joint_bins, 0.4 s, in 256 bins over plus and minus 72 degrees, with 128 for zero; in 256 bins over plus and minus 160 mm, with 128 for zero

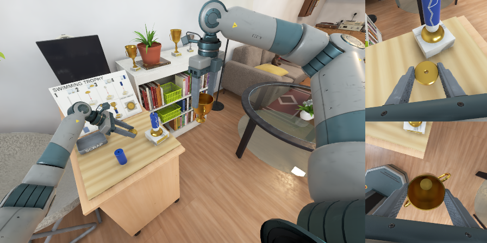R joints 108 50 -85 109 -73 103 -142, 543 -274 335, 0 0 -100, 41 -91 0, 80. L joints 54 14 -34 67 -108 86 -56, 746 29 76, 4 -66 -75, -100 -6 0, 53. Torso joints 652. Camera 135 -32 635, 70 -27 -66, -36 -93 0

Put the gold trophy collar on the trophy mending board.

128 128 128 128 128 128 128 140 125 128 127 123 128 124 120 85 128
